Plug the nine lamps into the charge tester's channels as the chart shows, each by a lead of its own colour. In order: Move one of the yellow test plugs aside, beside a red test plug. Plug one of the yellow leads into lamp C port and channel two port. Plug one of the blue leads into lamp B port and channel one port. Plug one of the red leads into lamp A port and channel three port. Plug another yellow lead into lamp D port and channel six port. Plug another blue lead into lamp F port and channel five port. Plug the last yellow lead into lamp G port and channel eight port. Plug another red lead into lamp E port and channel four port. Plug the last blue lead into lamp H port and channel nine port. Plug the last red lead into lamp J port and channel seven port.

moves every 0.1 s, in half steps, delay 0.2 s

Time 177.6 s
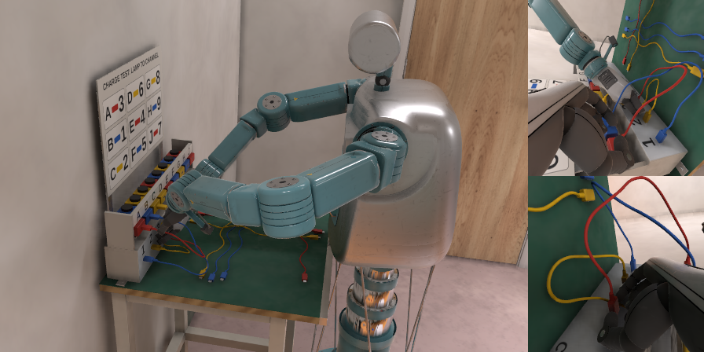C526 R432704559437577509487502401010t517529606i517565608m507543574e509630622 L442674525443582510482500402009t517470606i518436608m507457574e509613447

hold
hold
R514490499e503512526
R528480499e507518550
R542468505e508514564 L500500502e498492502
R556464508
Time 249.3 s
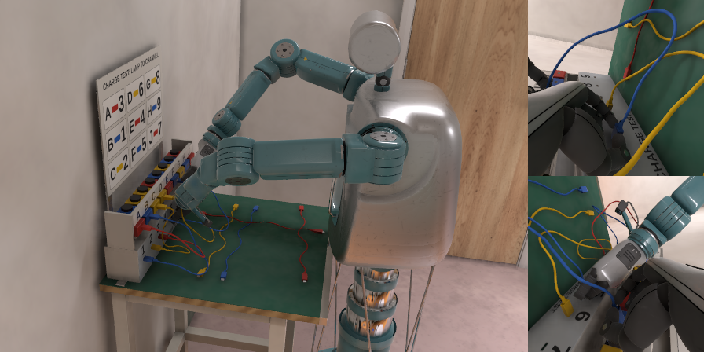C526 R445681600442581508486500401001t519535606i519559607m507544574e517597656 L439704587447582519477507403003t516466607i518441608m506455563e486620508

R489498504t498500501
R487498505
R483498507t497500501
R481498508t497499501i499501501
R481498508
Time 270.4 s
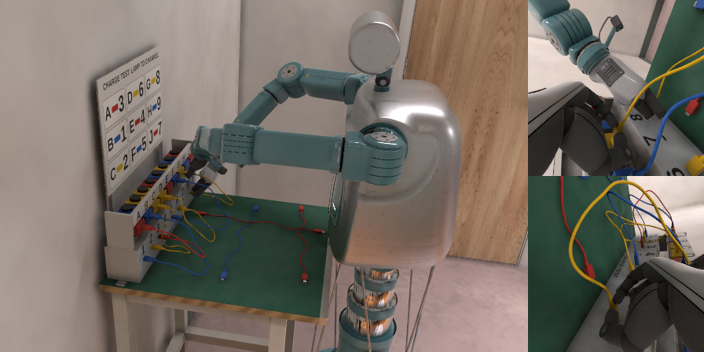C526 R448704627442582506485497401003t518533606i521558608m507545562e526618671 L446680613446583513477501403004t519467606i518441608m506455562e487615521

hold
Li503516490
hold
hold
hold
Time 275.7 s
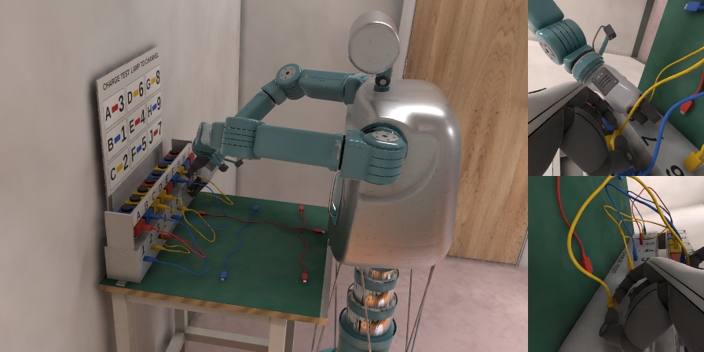C526 R445704627442581505486496401003t518533606i520558608m507545562e525619670 L447680613445583509476494403009t518471606i518435608m506457574e488613523

hold
hold
hold
L500502498504498501500
L502504498506498501500
L504506497509500502500
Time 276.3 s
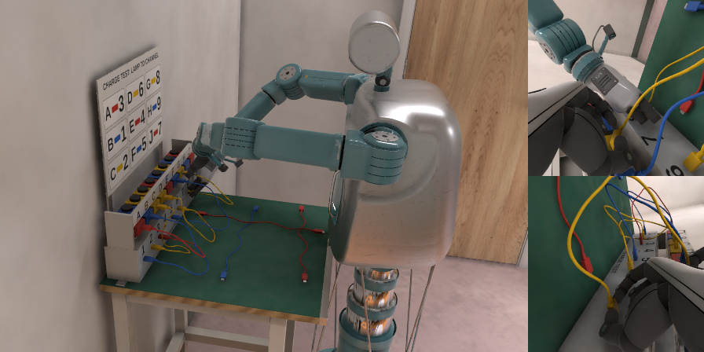C526 R445704627442581505486496401003t518533606i520558608m507545562e525619670 L447680613445583509476495403009t518471606i518435608m506457574e488613523

L504506497509500502500
hold
hold
hold
Lt500497500i500503500
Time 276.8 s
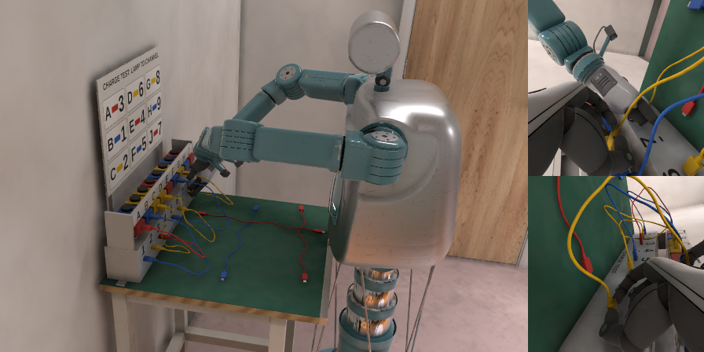C526 R445704627442581505486496401003t518533606i520558608m507545562e525619670 L448681613444581513477500403009t518471606i518435608m506457574e487613520

Lt500495500i501505500
hold
Lt500499499i500502499
Rt501516491 Lt501494497i501505497m500500498
Lt500499500i500501500m500499500
Lt500499499i500504499
Lt499502502i499499502
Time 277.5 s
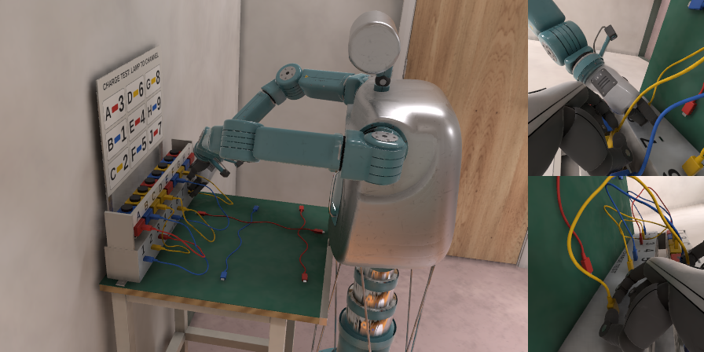C526 R445704627442581505486496401003t518533606i520558608m507545562e525619670 L448681613444581513477500403000t518464605i519442606m506457573e487613520

Lt500499500i500502500
Lt500501501i500498501m500500501
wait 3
L496502501
L494500501
L494500501500498500500
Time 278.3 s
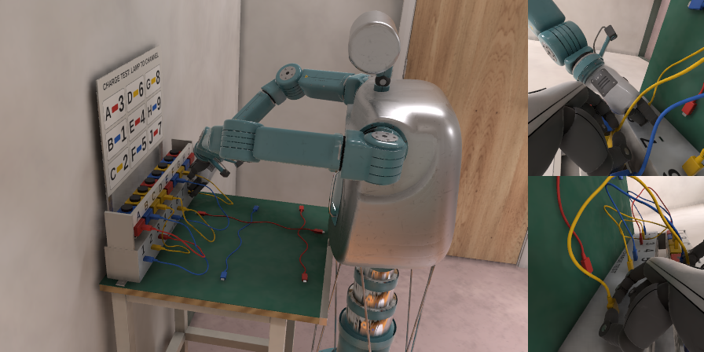C526 R445704627442581505486497401003t519533606i520558608m507545562e525619670 L447681613444581513477500403002t518465606i519441608m506456574e487613520

L492498501500496500500
L490498502500496500500
L488498502500496500500t498500501i499500501
L486500501
L486500499
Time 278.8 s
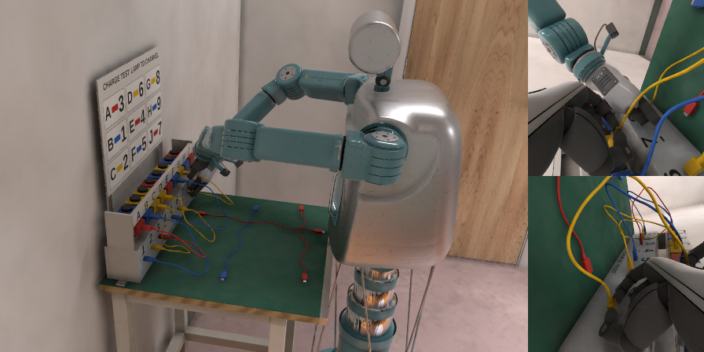C526 R445704627442581505486497401003t519533606i520558608m507545562e525619670 L447681614444582512479500402001t520465606i519441607m506456574e488613521

L483498497t496501501
L481498495
L479498496t495502501
Rt500515492i501486490 L481500497
Rt501516491i502484489 L479500498t494501501i499499501
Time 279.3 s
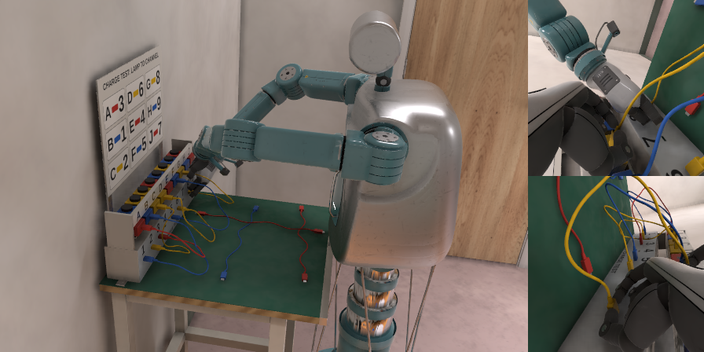C526 R445704627442581505486497401003t519533607i520558608m507545562e525619670 L447681614444582512479500402001t520465606i518441607m506456574e488614522

hold
R496502501 Lt494501502
Rt500513493i503487492 Lt493501502i499498502
Rt500509496i502491495 L480500500
Rt499507496i501492495 Li499497502
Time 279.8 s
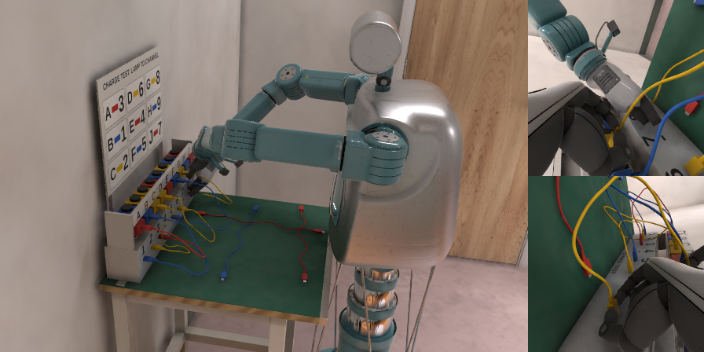C526 R446704627442581505486497401004t519533607i518558608m507545562e525619670 L446681614444582512479500402002t519466606i518442607m506456574e488614522

hold
Rt499508496i502492495 Lt492500502
Ri502491495 Li499496503
R496502501t500504498i501495498 L484500499
R498502500t500499500i499500500 L488500500
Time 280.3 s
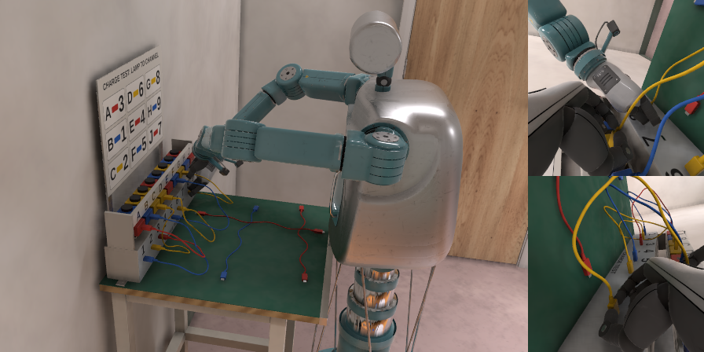C526 R446704627442581505486497401004t519533607i519558608m507545562e525619670 L447681614444582512479500402001t519465606i518442607m506456574e488614522

Ri499501500 L492500501t491501502
Rt500498500i500502500 L496500501i499496502
R500502500t500497501i500503500 L498500498t491507502i499496499
Rt500496502i500504500 Lt493508501i500497498
Rt499497500i499504500m500500501 Lt494509501
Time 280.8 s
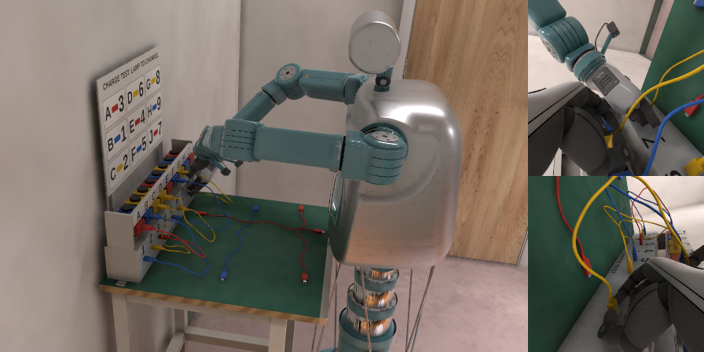C526 R446704627442581505486497401007t519531607i518561608m507545562e525619670 L448681614444582512480500402004t516466608i517437610m506456574e487613521

Rt499500499m500499505 Lt495508501
Rm500499506 Lt496506501
Rm500500506 Lt503500499
Rm500500506 Lt506497499
Rm500500506 Lt506496499
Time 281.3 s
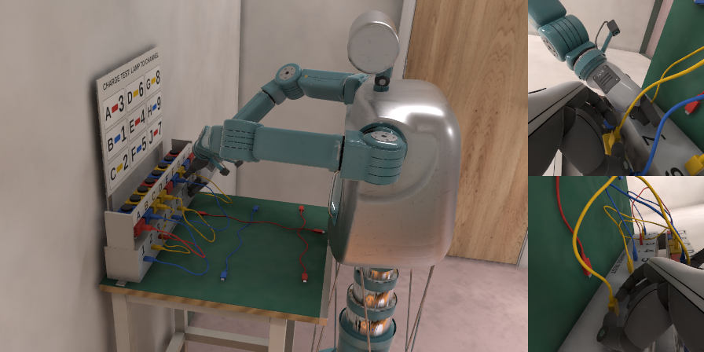C526 R445704627442581505486497401010t518529607i517565608m507544568e525619670 L446681613443582512480500402014t511474608i518435608m506456574e487613521

hold
hold
R510490500 L504496499
R523476504 L508490499
R535464512 L513486495e499482492
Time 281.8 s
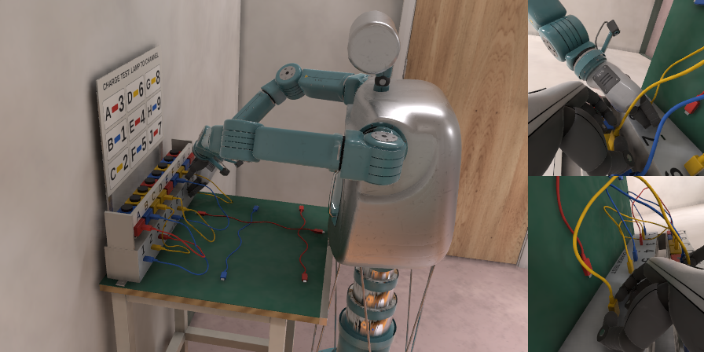C526 R446703627442581505486497401010t518529607i517565608m507544574e526618670 L447680613443582512480500402010t517471607i518435608m506456574e487613521

R544458520500502500500 L515484491
R555460524500512498500 L516484485
R563466521500524498500 L514486479
R559478511500532498500 L518488474
R550488505502536498500 L519492470500498500500
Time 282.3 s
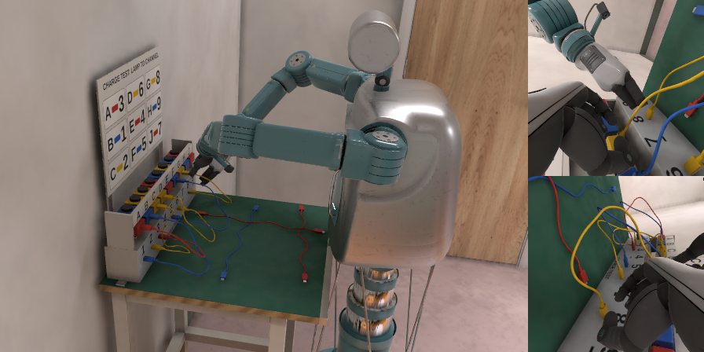C526 R459694631443581510478497403010t518529607i517565608m507544574e536609681 L450677610443582512480500402010t517471607i518435608m506456574e487609517

R543494500502538498500 L522496465
R540494499502540500500 L526500463500496500500
R540496497500540500500e525536516 L529504460500494500500
R540496499500538500500e520538511 L533506459498492500500
R541496501502538498500 L533508459500492500500
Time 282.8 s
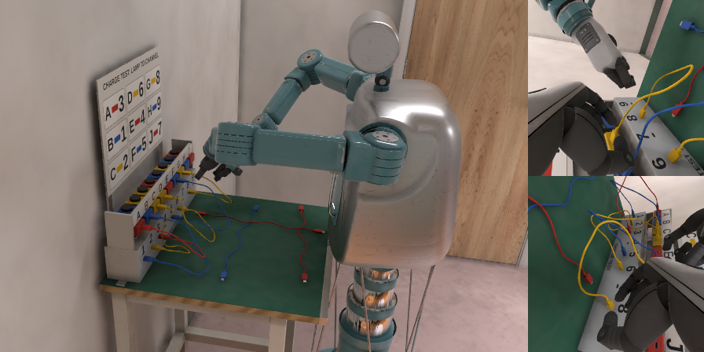C526 R471691632451582529446498416010t518529607i517565608m507544574e545612686 L457676601443581510483500402010t517471607i518435608m506456574e485611505

R538496499502540498500 L535510461500492500500
R538498497502540500500 L533512459500492500500
R540496497502538500500 L534516461498492502500
R540498499502538500500 L532518462498494502500
R542500496502540498500 L530520462500494502500
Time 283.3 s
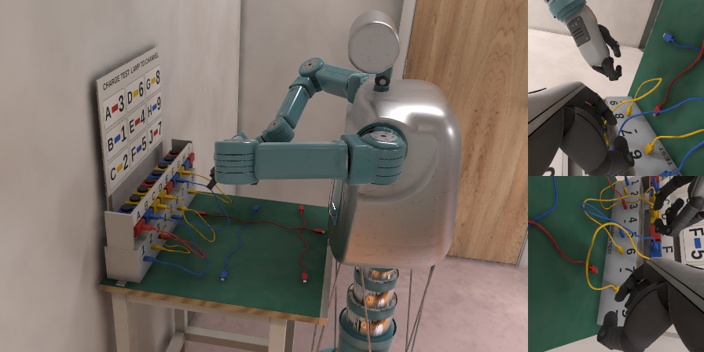C526 R482690633465582545420499440010t518529607i517565608m507544574e545618686 L465678590441581506490500401010t517471607i518435608m506456574e486616495

R541502492502540500500e465520474 L527524460500492502500e505522471
R541502490502540500500e460520471 L528528462500492502500
R541502492500540500500e464526468 L526530463500494502500
R541504490500540500500e463528466 L524532463498494502500
R539506491502540500500e461526463 L522532465499494504500
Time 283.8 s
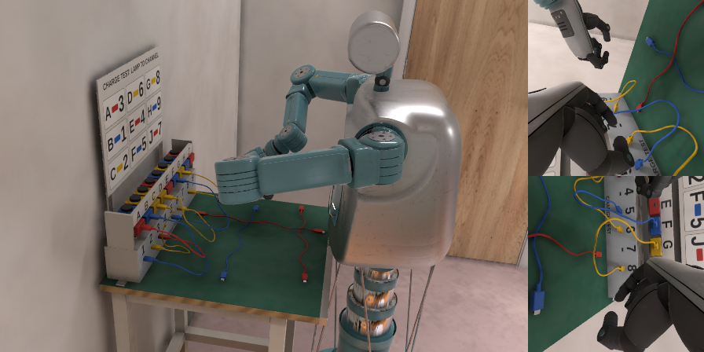C526 R494691631483582554404500472010t518529607i517565608m507544574e537624680 L473685580440580503496500400010t517471607i518435608m506456574e488623487

R539504491502538500500e464526460 L519530468
R539504491502538500500e471532463 L519528472500496502500
R539504491500540498500e466516458 L518526474500496502500
R539506491500540498500e445472443 L516524477499496504500
R539504491502540500500e435446433 L510522478
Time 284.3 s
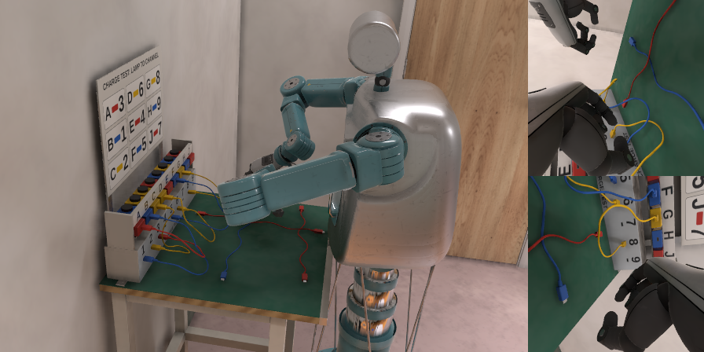C526 R505692629504582556400500507010t518529607i517565608m507544574e528630670 L478692572438578500500500400010t517471607i518435608m506456574e490630481

R539502493502540500500e445450433 L511518482500498502500
R540504495502540500500e459464443 L509516484500496502500
R539504493500540500500e471478451 L508514486
R539506489500540498500e478490459 L506510489
R538506485500540498500e483500464 L505506493
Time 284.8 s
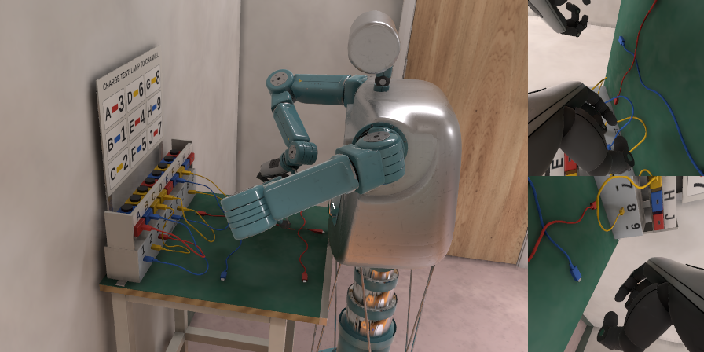C526 R516693627523582552409499541010t518529607i517565608m507544574e515620655 L480697567436577498503500400010t517471607i518435608m506456574e493635478

R535508481500540498500e483500464
R534508475500540498500e482496459
R529508472500540500500e485496462
R527508469500538500500e489500461
R527510469500538500500e492504467
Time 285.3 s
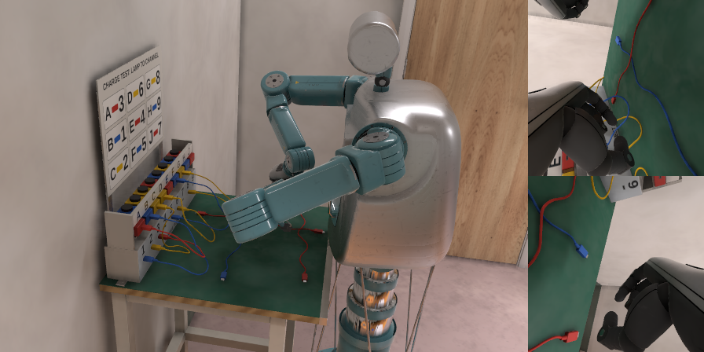C526 R526695621540582540429500571010t518529607i517565608m507544574e511620645 L481697567436577498503500400010t517471607i518435608m506456574e493635477

R524512467500540500500e494512479
R524510467500540498500
R524510467500538498500e500520488
R527510469500538500500e497504482
R527510469500540500500e497504484
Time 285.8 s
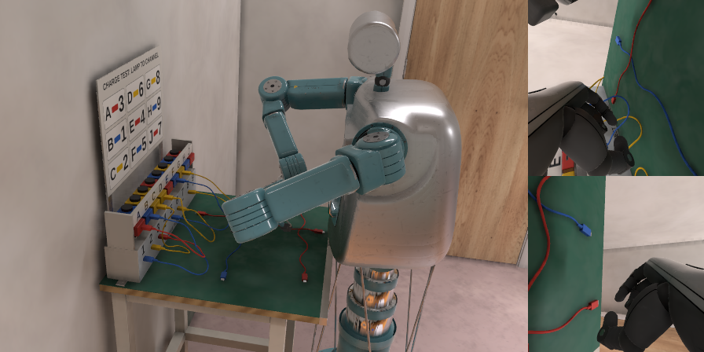C526 R533697612552582524458500591010t518529607i517565608m507544574e510623639 L481697567436577498503500400010t517471607i518435608m506456574e493635477

R524510467500540500500
R524510467498538500500
R528510466498538500500e491476475
R529516468500538498500e481428440
R523518471500534500500e485424428
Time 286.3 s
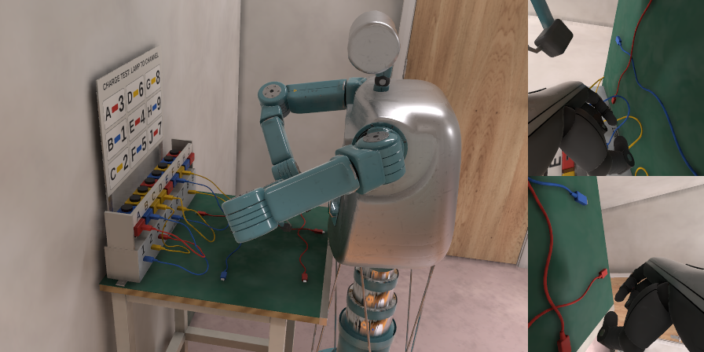C526 R541700603557582504492500600010t518529607i517565608m507544574e509624635 L481697567436577498503500400010t517471607i518435608m506456574e493635477

R513514483500522500500e494456456
hold
R500500500498502500500
R498500500
R498500500500500500500
